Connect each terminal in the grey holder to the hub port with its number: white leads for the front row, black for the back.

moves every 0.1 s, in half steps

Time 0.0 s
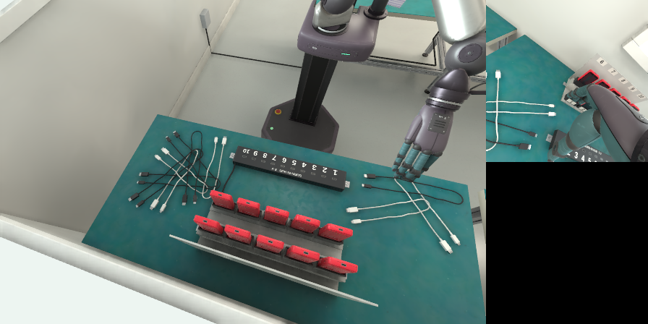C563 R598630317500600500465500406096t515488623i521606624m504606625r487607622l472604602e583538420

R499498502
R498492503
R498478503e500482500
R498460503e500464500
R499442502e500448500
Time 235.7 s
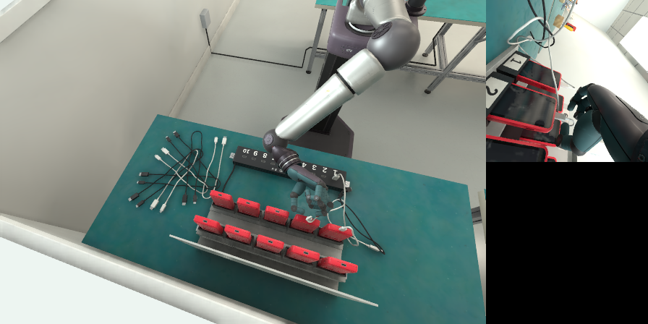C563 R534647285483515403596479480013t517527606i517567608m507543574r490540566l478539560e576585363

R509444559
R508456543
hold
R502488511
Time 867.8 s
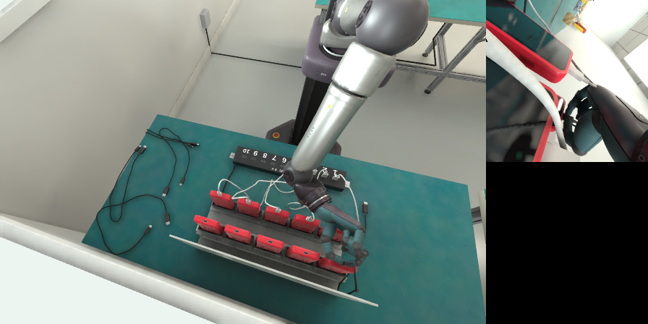C563 R547638254484504401598493484001t514535606i518558610m507545563r490543556l478542551e555558343

R498506503511510508500
R498506503508504513500
hold
R496506505504500505500
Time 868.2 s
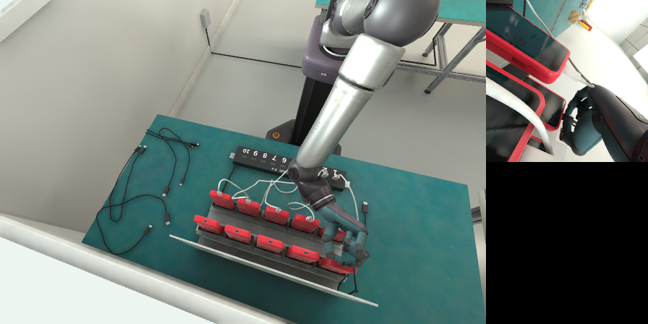C563 R547638254480508402598497480001t516535606i518557610m507545563r490543556l478542551e558556344

hold
R496508505
hold
R496508505499502502500
R496508505494504505500
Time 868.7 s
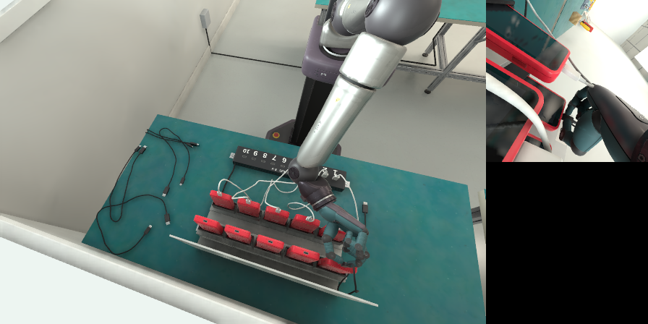C563 R547638254480508402598498480001t516535606i518557610m507545563r490543556l478542551e558555344

R496508505487504508500
R496510505486496502500
R494508505492490494500
R493508502501490488500
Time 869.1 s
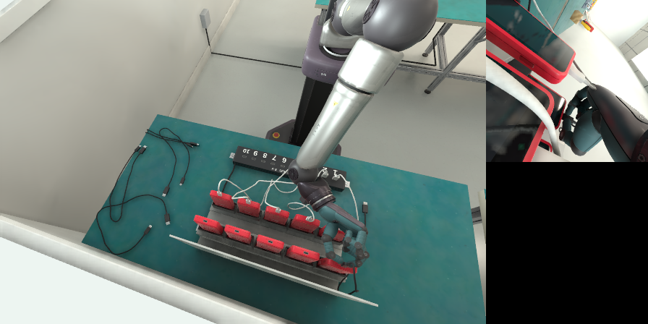C563 R547638254481502402598498481001t516535606i518557610m507545563r490543556l478542551e557558343

R493508502508496489500
R496508502514506491500
R497508500518516496500
R500508500519520504500
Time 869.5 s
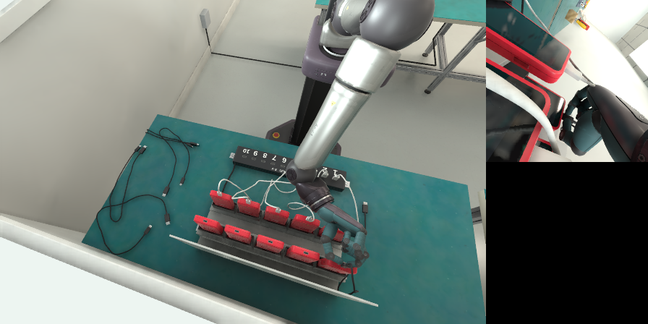C563 R547638253480507402598494480001t516535606i518558610m507545563r490543556l478542551e557556344

R500508500517518510500
R500510503511508516500
R499510504505498516500
R498512506498486516500
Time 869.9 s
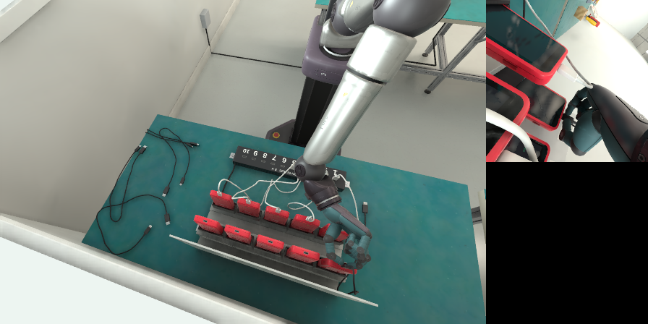C563 R547638253474512404596501474001t516535606i518557610m507545563r490543556l478542551e561553345

R497512508492480514500
R497512508487480511500
R497512508485486504500
R497510508484498498500
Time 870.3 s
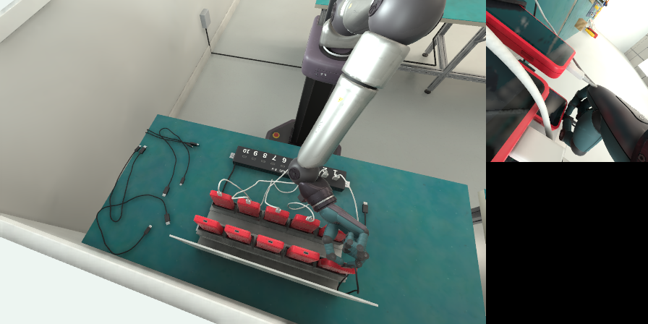C563 R547638253482506402598506483001t516535606i518557610m507545563r490543556l478542551e559556344

R497510508489510492500
R496508505497512490500
R496506502507508490500
R496506502509504494500
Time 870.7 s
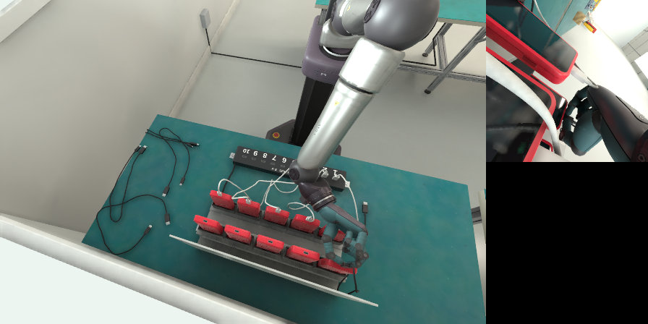C563 R547639253478503402598501478001t516535606i518557610m507545563r490543556l478542551e558557343

hold
hold
R496506505503500500500
hold
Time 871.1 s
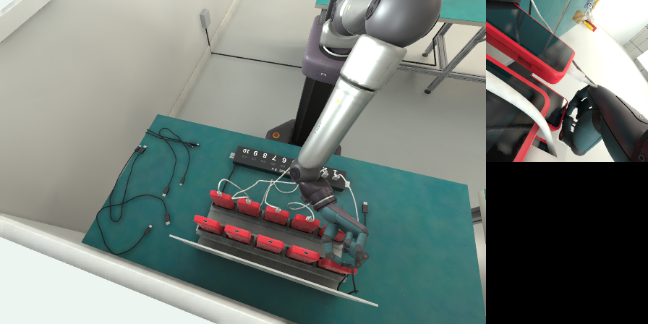C563 R547639253478506403598500478001t517535606i518557610m507545563r490543556l478542551e558556344

hold
R498502503
R499500502500500500500t504514493i504484488
Rt501505498i501494497
Rt500499500i500501500
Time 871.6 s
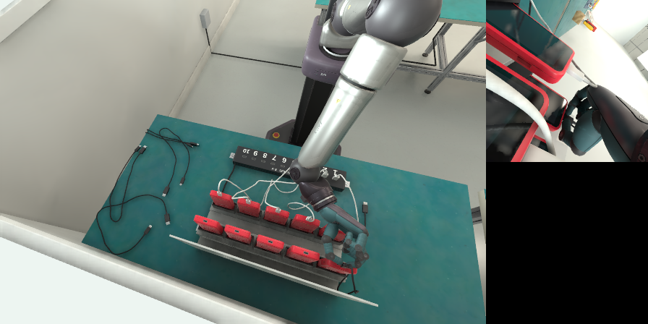C563 R547639253478507403598500478002t517534607i518557610m507545563r490543556l478542551e558556344

Rt500497500i500503500
Rt500494500i499506500
Rt500492501i499511499m500499505r500498504l500498504
Rt500495500i499510498m500500506l500499503
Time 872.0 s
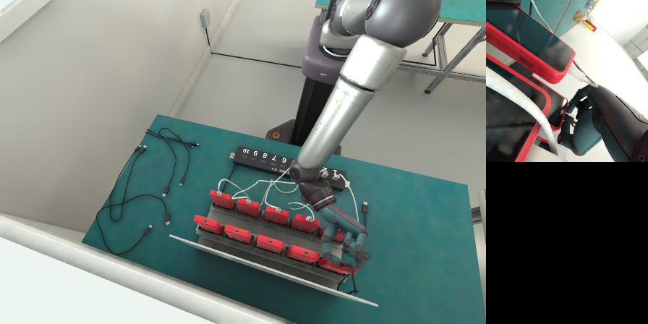C563 R547639253478507403598500478010t517529607i517564609m507545564r490543556l478541552e558556344

Ri500504499m500500506r500498507l501498505
R499496504i500499499m500500505r500500504l501500503
R502492514m500499505r500500504l500500503
R504486525r500500502l500500502
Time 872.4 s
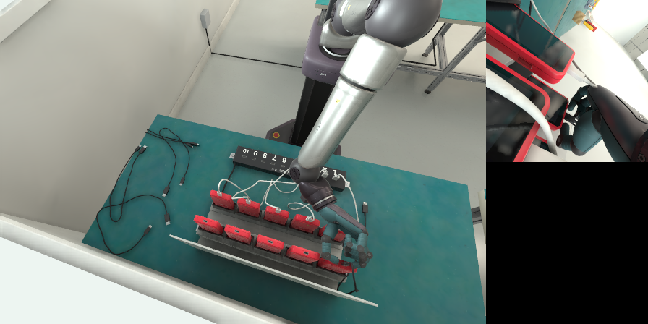C563 R547639254478507403598500478014t517527607i517567608m507544572r490541563l478540557e558555344

R508476543r500500502
R511464555r500500502l500500501
R512450561l500500501
R512444558r500499501
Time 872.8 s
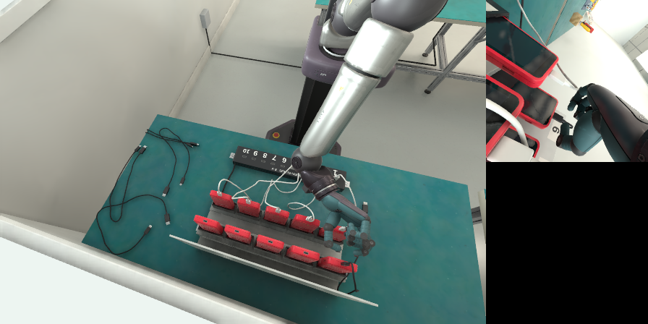C563 R548634260478507403598500478013t517527607i517567608m507544574r490541565l478540558e560550347

R509454542
R505472526l501499501
hold
hold
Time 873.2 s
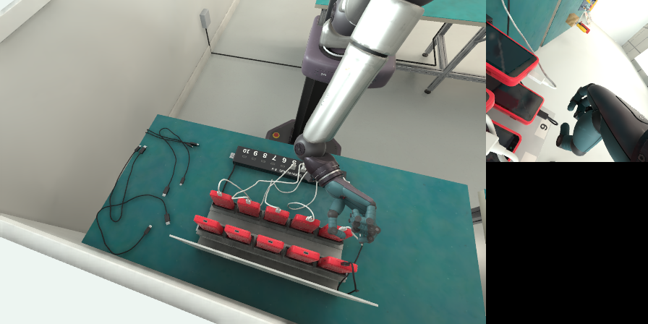C563 R550629265478507403598500478013t517527607i517567608m507544574r490540566l479539559e561544352

hold
hold
R504480515
R507464525
R507462528
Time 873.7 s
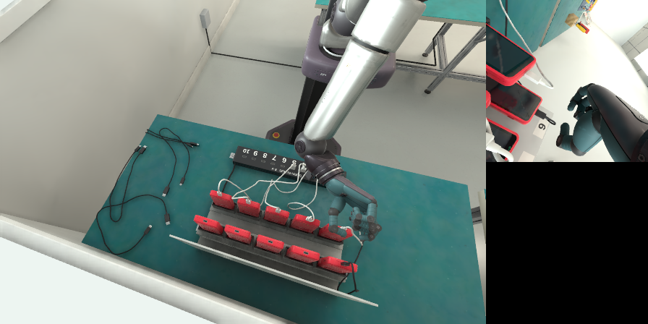C563 R550627267478507403598500478013t517527607i517567608m507544574r490540566l479539560e561542353

hold
hold
hold
hold
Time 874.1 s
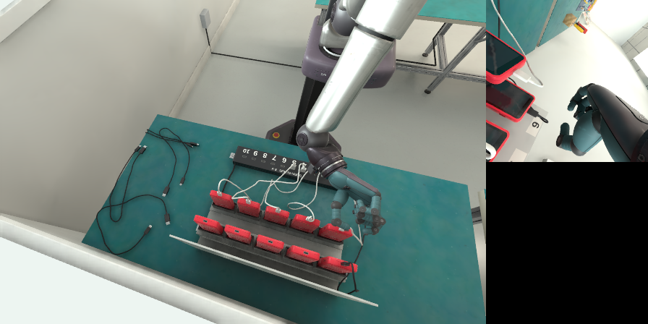C563 R551624269478507403598500478013t517527607i517567608m507544574r490540566l479539560e562539355

B500501500
B500507500
B500519500
B500534500
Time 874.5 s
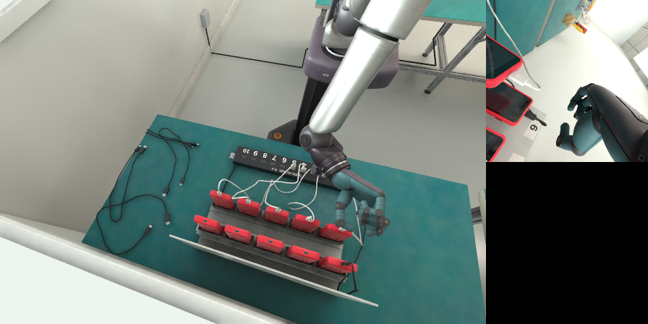C563 R554624268478507403598500478013t517527607i517567608m507544574r490540566l479539560e565539355

B500547500
B500557500
B500563500
B501565500
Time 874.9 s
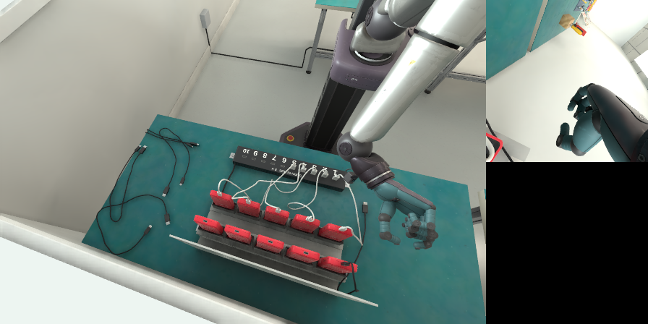C563 R578624261478507403598500478013t517527607i517567608m507544574r490540566l479539560e586539348

B501564500
B500559500
B500551500
B500540500
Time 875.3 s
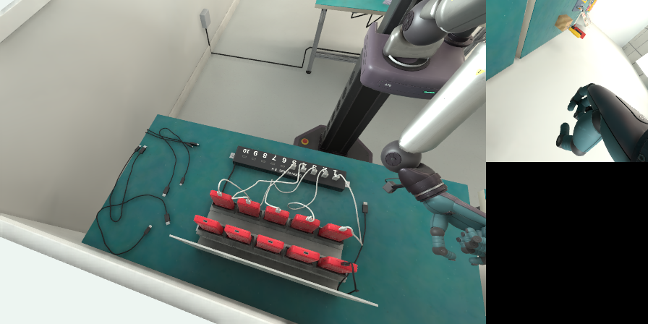C563 R601624254478507403598500478013t517527607i517567608m507544574r490540566l479539560e609539341

B500528500
B500514500
hold
hold
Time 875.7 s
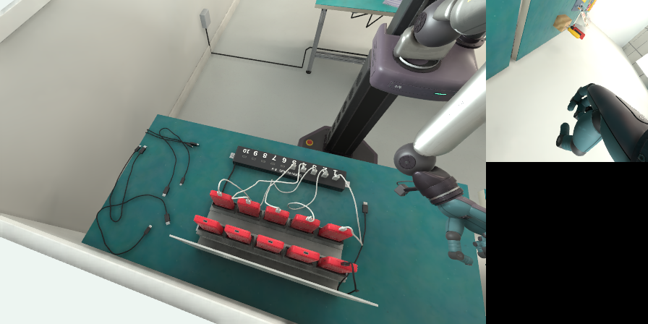C563 R605624252478507403598500478013t517527607i517567608m507544574r490540566l479539560e616539339

hold
hold
hold
hold
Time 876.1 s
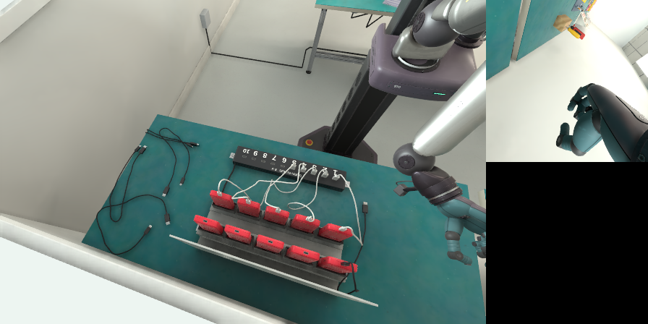C563 R605624252478507403598500478013t517527607i517567608m507544574r490540566l479539560e616539339

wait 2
R499500502
R497502500504502498500
R497508498509504494500
R496516495516508489500
R494524491522510484500
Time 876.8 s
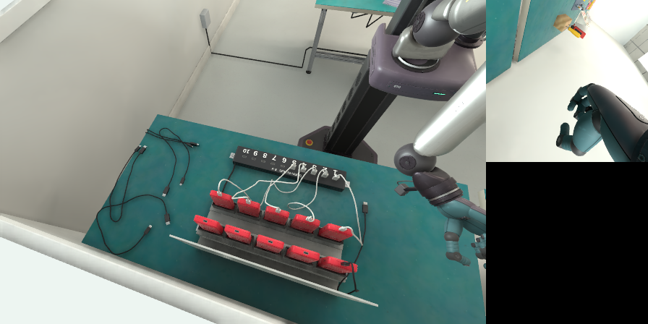C563 R605625252477511403597499477013t517527607i517567608m507544574r490540566l479539560e617539339

R493532490528514479500e510500497
R489538487535520473500e514500498
R488544489540524470500e517500497
R488550489544530463500e517500500
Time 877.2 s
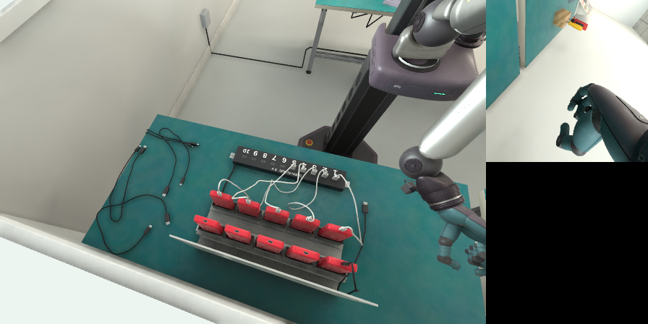C563 R603632250471529409594492467013t517527607i517567608m507544574r490540566l479539560e618539339

R486554492548538458500e517498500
R484556495550546452500e519498501
R486556499552552449500e519496501
R485556504552560446500e522496501
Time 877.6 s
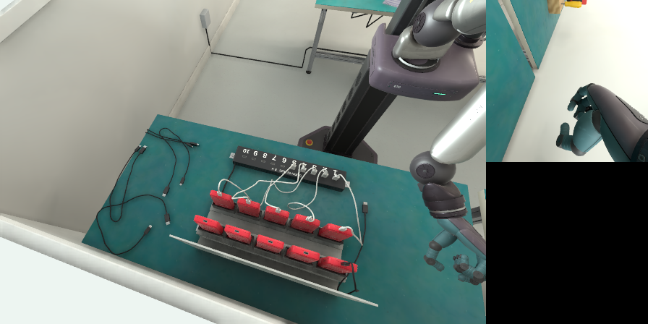C563 R601641249464558427582482445013t517527607i517567608m507544574r490540566l479539560e621539339

R487554511551568444500e523496502
R488550516550576442500e525496503
R491544523548584441500e526496505
R494538528545592442500e526496505
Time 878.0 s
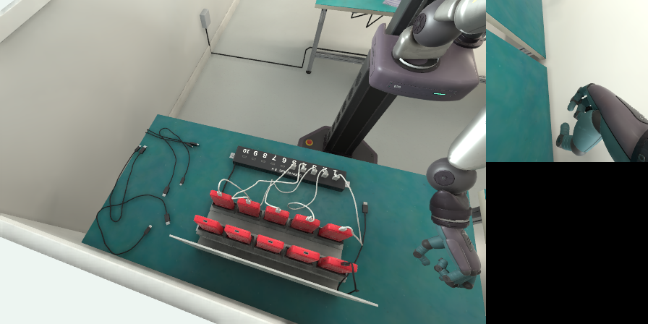C563 R599651252464585460549481415013t517527607i517567608m507544574r490540566l479539560e624538339

R498532533541598444500e528496503
R502526538538606446500e528496503
R505520544534610450500e528496503
R509514549530616455500e528496503
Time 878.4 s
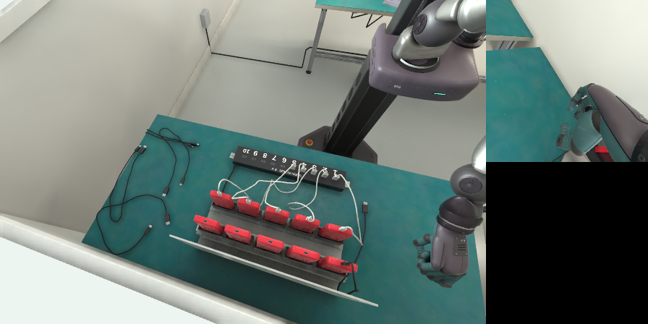C563 R599656258480598495495494400013t517527607i517567608m507544574r490540566l479539560e628537340

R510508554527618463500e528498503
R506502559524622471500e525498503
R503498567523620479500e522500504
R497492572523618489500e517502500
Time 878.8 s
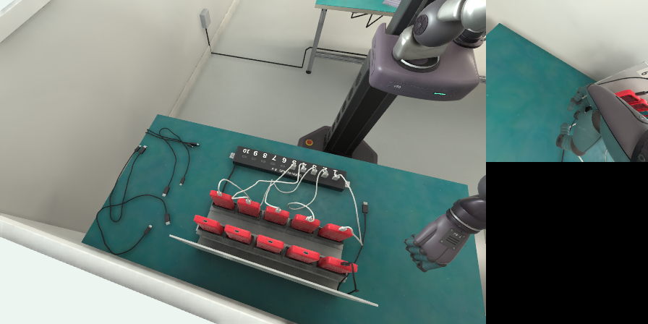C563 R602657267502599514438512422013t517527607i517567608m507544574r490540566l479539560e632537340

R489488579524610498500e513504499
R481484583525602506500e508506496
R476482587527592515500e503508492
R472476586527582520500e499508492
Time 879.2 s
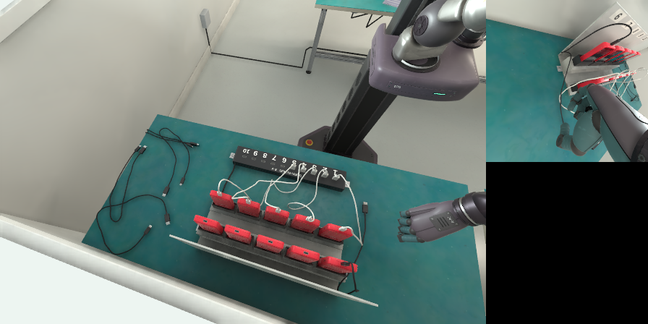C563 R600656279512597522407519468013t517527607i517567608m507544574r490540566l479539560e633537341

R469474586529572524500e496510489
R467470582528562526500e494510488
R468468578528554526500e493510490
R471468570527546525500e491510488
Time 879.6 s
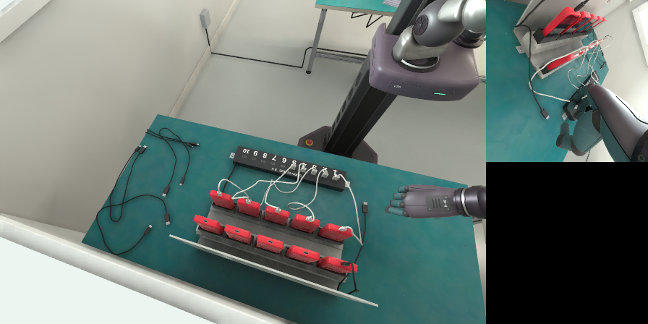C563 R596651292510594532400508505013t517527607i517567608m507544574r490540566l479539560e633538340

R475468561523538522500e491510488
R478472553521532518500e492510491
R481474543518526516500e493508492
R486480532513520512500e495508494
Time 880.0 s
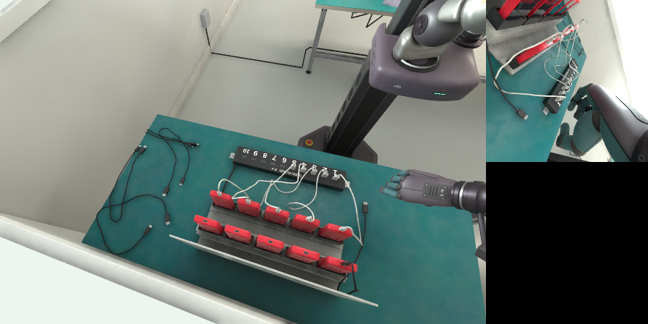C563 R592647301507591541403496524013t517527607i517567608m507544574r490540566l479539560e632539339

R491484523508514509500
hold
hold
hold
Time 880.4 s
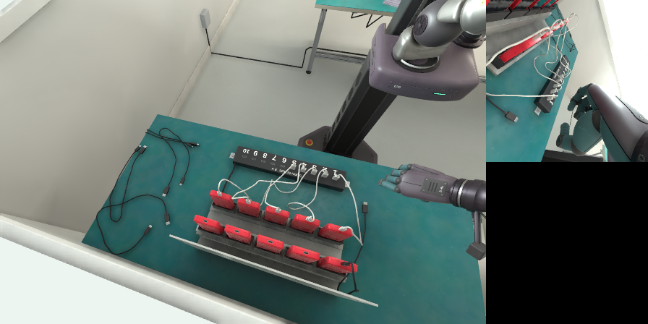C563 R591645303506590544405491530013t517527607i517567608m507544574r490540566l479539560e631539338

hold
R498546503
R499592502
R499632502
